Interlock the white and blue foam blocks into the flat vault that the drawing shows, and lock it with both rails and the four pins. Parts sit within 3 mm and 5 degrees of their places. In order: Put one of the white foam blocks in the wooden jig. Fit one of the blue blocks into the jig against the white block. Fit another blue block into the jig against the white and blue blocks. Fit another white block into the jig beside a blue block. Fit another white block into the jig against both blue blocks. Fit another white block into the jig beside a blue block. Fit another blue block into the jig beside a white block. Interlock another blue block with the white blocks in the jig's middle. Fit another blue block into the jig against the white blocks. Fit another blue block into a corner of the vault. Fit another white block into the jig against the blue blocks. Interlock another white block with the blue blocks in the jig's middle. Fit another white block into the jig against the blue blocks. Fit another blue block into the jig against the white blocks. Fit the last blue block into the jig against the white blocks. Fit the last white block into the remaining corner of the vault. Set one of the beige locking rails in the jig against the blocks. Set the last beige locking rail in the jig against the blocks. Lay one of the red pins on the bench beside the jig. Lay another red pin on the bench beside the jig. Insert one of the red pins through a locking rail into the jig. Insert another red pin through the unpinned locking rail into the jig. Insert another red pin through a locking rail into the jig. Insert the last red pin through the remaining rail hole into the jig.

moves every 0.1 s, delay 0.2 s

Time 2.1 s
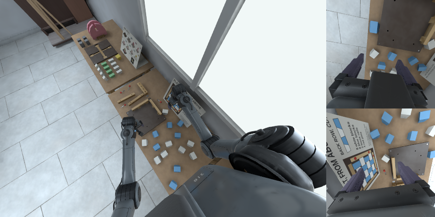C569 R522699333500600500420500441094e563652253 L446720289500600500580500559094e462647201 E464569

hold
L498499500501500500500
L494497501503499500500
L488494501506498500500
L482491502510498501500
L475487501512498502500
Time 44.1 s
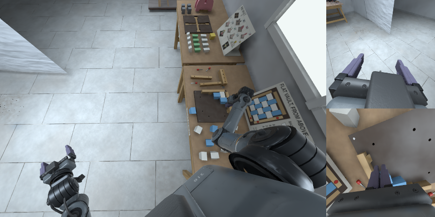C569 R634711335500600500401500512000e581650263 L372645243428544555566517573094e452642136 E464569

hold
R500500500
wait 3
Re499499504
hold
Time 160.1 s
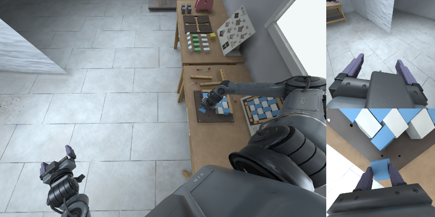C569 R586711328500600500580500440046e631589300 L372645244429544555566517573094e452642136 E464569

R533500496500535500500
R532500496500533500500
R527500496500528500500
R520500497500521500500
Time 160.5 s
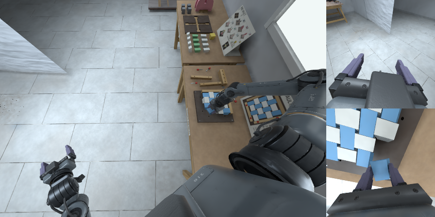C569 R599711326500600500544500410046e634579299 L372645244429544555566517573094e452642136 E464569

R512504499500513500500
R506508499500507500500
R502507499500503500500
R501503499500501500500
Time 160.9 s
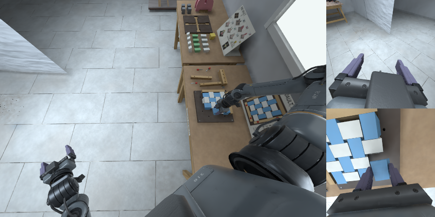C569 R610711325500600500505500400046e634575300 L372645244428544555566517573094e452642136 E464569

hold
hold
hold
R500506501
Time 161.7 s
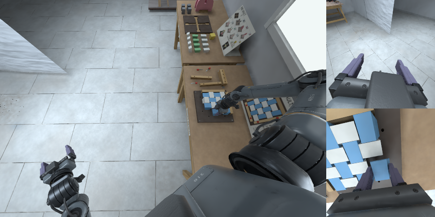C569 R611717325500600500501500400046e635580298 L372645244428544555566517573094e452642136 E464569

R502510501501500500515
R502504501501500500509
hold
hold
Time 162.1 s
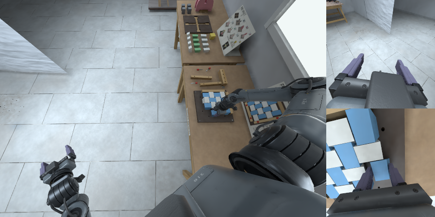C569 R611723324500600500501500400046e634587297 L372645244428544555566517573094e452642136 E464569

hold
hold
R500500500501500500500
R500497500509500500500
R501494500517500500500
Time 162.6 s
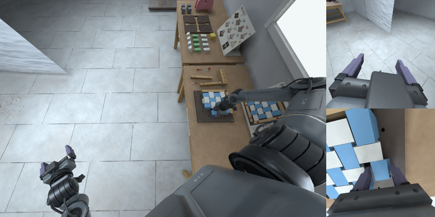C569 R612723324500600500501500400055e634587296 L372645244428544555566517573094e452642136 E464569

R501493500517500500500
R500494503514500500500
R499496511508501500500
R500498516
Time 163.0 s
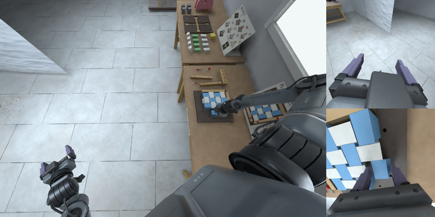C569 R612721325500598519502519402055e636582296 L372645243428544555566517573094e452642136 E464569

R500500514
R500499506
R500492500500499500500
R500485496500498500508
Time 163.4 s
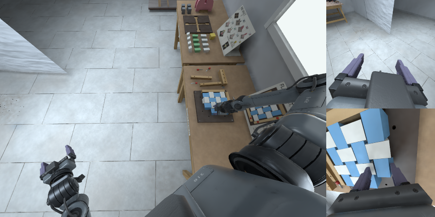C569 R612720330500597526501526403055e636582296 L372645244428544555566517573094e452642136 E464569

R505487486500496500500
R508492473499492499500
R512497457498487498500
R516500446497484498500
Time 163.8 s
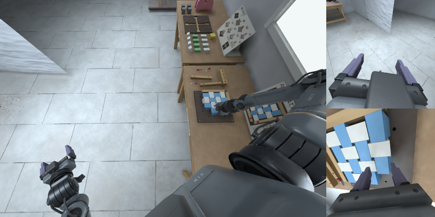C569 R612716327499597526504526404055e635576298 L372645244428543555566517573094e452642136 E464569

R518500440497482498500
R518500438497481498500
R518500437497480497500
R519500437497480497500
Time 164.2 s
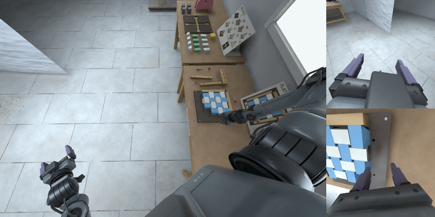C569 R618715309497597522523522405056e636572298 L372645244428544555566517573094e452642136 E464569

R519500437497481498500
R519501437497481498500
R519501437497481497500
R519500437497481497500
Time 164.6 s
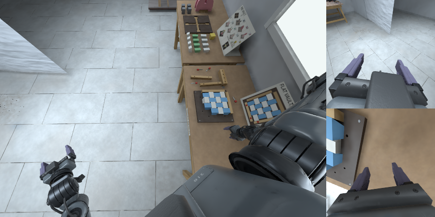C569 R627715278495599516554516418063e638576294 L372645244428544555566517573094e452642136 E464569

R519500437497480497500
R519500436497480498500
R519500436497481498500
R519499437497481497500
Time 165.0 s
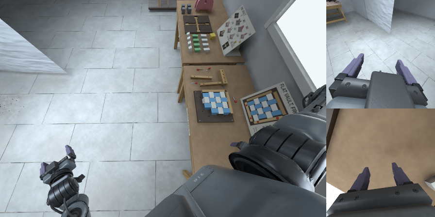C569 R635715253496599511574510434063e642583285 L372645244429544555566517573094e452642136 E464569

R519499437497481497500e506520468
R519500438497481497500e504521466
R517503443497483497500
R515505451498486498500
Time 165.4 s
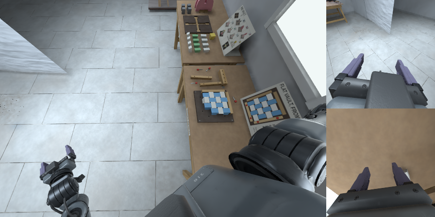C569 R644714222497600504592504462063e646592271 L372645244429544555566517573094e452642136 E464569

R510508468499491499500
R506510482499496499500
R503509493
R501504497
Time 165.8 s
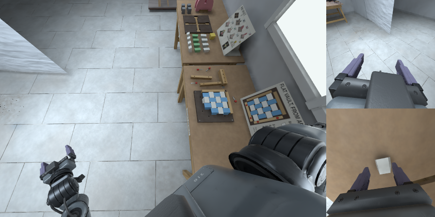C569 R650717201500600501598501482063e647599257 L372645243428544555566517573094e452642136 E464569

hold
R500500500
hold
hold
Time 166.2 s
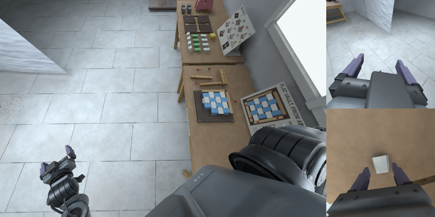C569 R651719199500600500599500483063e646601255 L372645244428544555566517573094e452642136 E464569

R501509500
R501518500
R499521499
R500518500500499500460
R501512500499499500460
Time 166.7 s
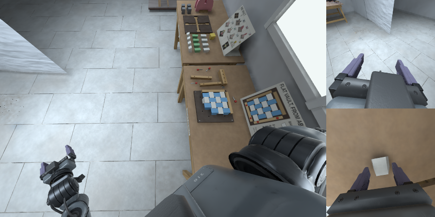C569 R651723199500600500599500483063e645603253 L372645244428544555566517573094e452642136 E464569

R501505501499500500460
hold
R499501500500500500460
R500501500501500500490
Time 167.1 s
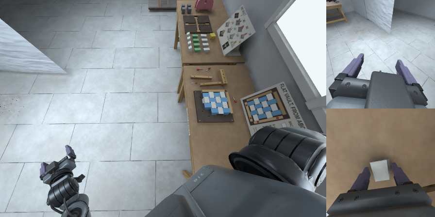C569 R652728199500600499599500484056e644606251 L372645244428544555566517573094e452642136 E464569

R500500500500500500490
R500500500500500500490
hold
hold
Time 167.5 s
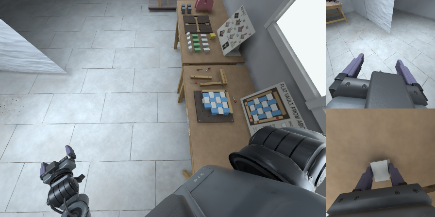C569 R652728199500600500599500483047e644606251 L372645244428544555566517573094e452642136 E464569

hold
hold
R499492499
R499482499
R500471501
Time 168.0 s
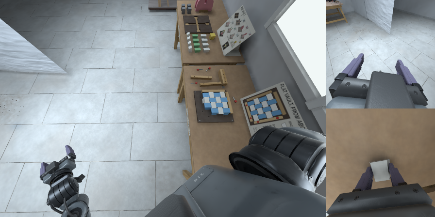C569 R652728199500600500599500483047e644606251 L372645244428544555566517573094e452642136 E464569

R499464505
R494470515
R489481526500499500500
R482491540500498500500
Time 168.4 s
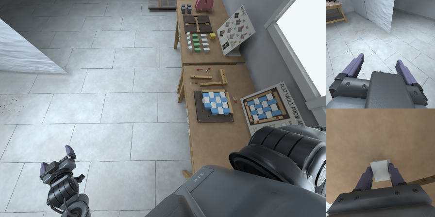C569 R651717199500600500599500483047e647599256 L372645244428544555566517573094e452642136 E464569

R477497550500498500500
R476500555500498500500
R475501557500498501500
R475501557500498501500
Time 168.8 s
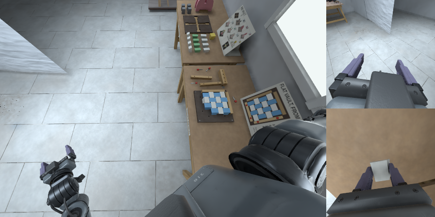C569 R645711212501600500599499485047e646592271 L372645244428544555566517573094e452642136 E464569

R475500557500497500500
R475500556
R475500556499498500500
R475500557499497500500
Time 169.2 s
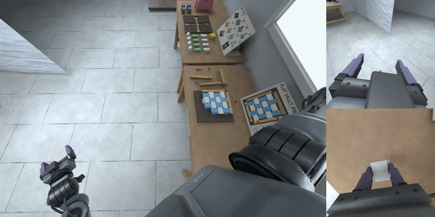C569 R633711241500600500599500489047e642583287 L372645244428544555566517573094e452642136 E464569

R476500557500497500500
R475500557500498500500
R475501557500498500500
R475500557500498500500
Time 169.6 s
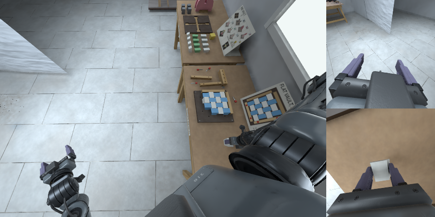C569 R622712266500600500600500493047e637573296 L372645244428544555566517573094e452642136 E464569

R476500556500498500500
R476500556500498500500
R475500556500498500500
R475500556500497500500
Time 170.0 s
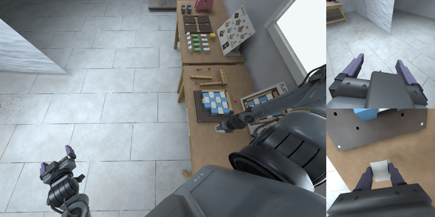C569 R611712291500600500600500496047e635570299 L372645244428544555566517573094e452642136 E464569

R476500555
R479500548500498500500
R483501538
R489505524500499500500
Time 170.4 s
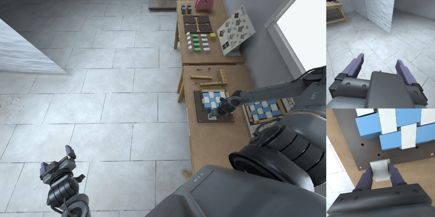C569 R600712316500600500600500500047e635577299 L372645244428544555566517573094e452642136 E464569

R495508512
R498507505
hold
hold
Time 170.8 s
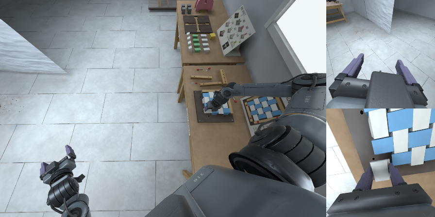C569 R595713327500600500600500501047e633586299 L372645244428544555566517573094e452642136 E464569

R500500500
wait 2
R500507500
R500514501
R500518500500499499500
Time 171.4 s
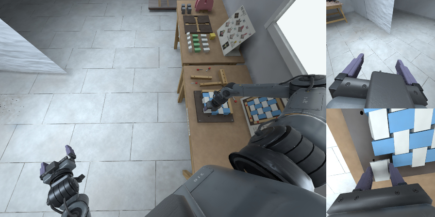C569 R594714328500600500600500501047e633587299 L372645244428544555566517573094e452642136 E464569

R500519501
R500515502
R500509504500500500515
R500504503500500500508
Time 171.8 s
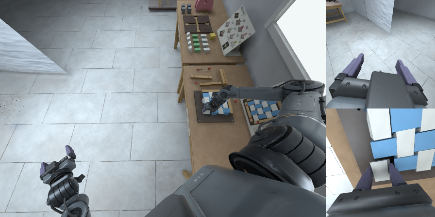C569 R595722328501600500600499502047e631594298 L372645244428544555566517573094e452642136 E464569

hold
hold
hold
hold
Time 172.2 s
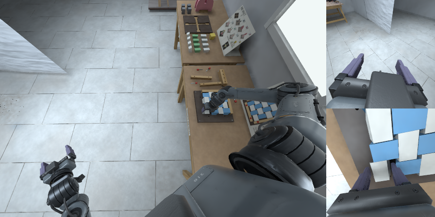C569 R595724329501600500600499502058e630597297 L372645244428544555566517573094e452642136 E464569

R500499500500500499500
R500496500500500491500
R500492499500500483500
R500492500501500483500
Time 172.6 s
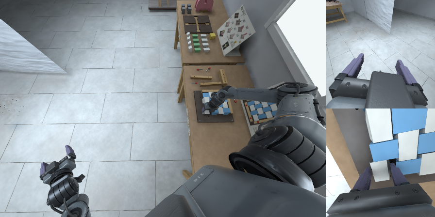C569 R595724329503600500600497502055e630597297 L372645244428544555566517573094e452642136 E464569

R503494500501500486500
R511496500500500492500
R516498501
R515500501
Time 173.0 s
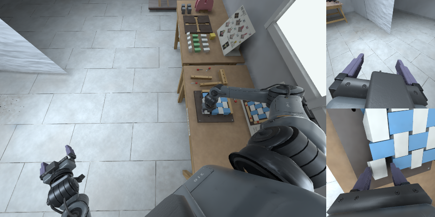C569 R595721329524597501597476502055e626603299 L372645244428544555566517573094e452642136 E464569

R507499500 L500499500
R501493499 L495493503
R501485499 L491485506501499501500
R509478499500500501500 L485474510502497501500
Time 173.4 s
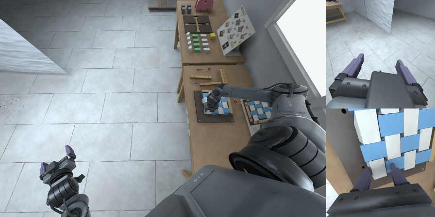C569 R600720329526597500597474502055e627601299 L372645244429544555566517573094e452642136 E464569

R520473496500500503500 L481465513503496501500
R531468493500500506500 L479457513503496501500
R538465491499500507500 L479453512503496501500
R541463491499500507500 L481451511504496500500
